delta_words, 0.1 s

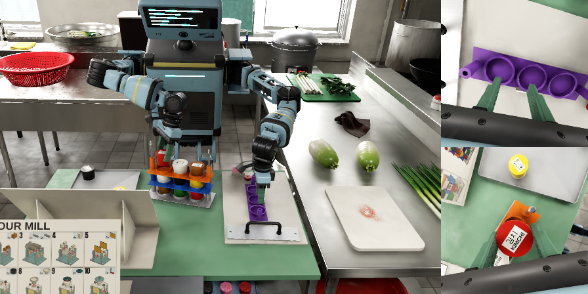R -196 705 1233, -25 96 -15, -53 0 85, 55. L 169 823 1148, 0 100 1, -4 -1 100, 46. Base. Camera 1733, 1 47 88, 100 -3 0

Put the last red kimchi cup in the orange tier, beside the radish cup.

R left 1 down 10 near 5 tipaway 0 close 7 L right 0 B500500500
